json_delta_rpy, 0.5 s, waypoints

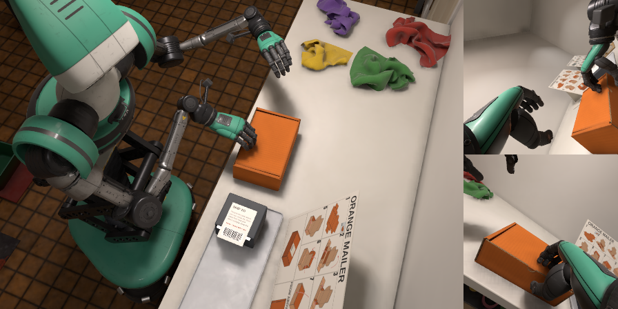R 447 130 880, 36 7 -93, 93 -4 35, 39, tips 15 20 124, 21 73 125, 5 74 125, -12 75 122, -28 76 109. L 503 326 995, 62 -52 -59, -17 65 -74, 52, tips 15 -13 124, 21 -80 126, 4 -80 126, -13 -81 122, -28 -83 109. Base. Camera 638 -665 2073, -15 51 -84, 96 28 0

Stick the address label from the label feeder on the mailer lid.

{"right": {"position": {"x": -1.0, "y": -28.1, "z": 56.2}, "rotation": {"roll": 0.3, "pitch": 3.2, "yaw": -0.2}, "index": {"index_x": 0.4, "index_y": -0.1, "index_z": -0.1}, "middle": {"middle_x": 0.0, "middle_y": -0.6, "middle_z": -0.1}, "ring": {"ring_x": 0.0, "ring_y": 0.4, "ring_z": 0.0}, "little": {"little_x": 0.1, "little_y": 0.4, "little_z": -0.1}}, "left": {"position": {"x": 0.3, "y": 0.0, "z": -0.3}, "thumb": {"thumb_x": 0.1, "thumb_y": 0.3, "thumb_z": 0.0}, "index": {"index_x": 0.0, "index_y": 0.1, "index_z": 0.0}, "middle": {"middle_x": 0.0, "middle_y": -0.5, "middle_z": 0.0}, "ring": {"ring_x": 0.0, "ring_y": -0.2, "ring_z": 0.0}, "little": {"little_x": 0.0, "little_y": -0.1, "little_z": 0.0}}}
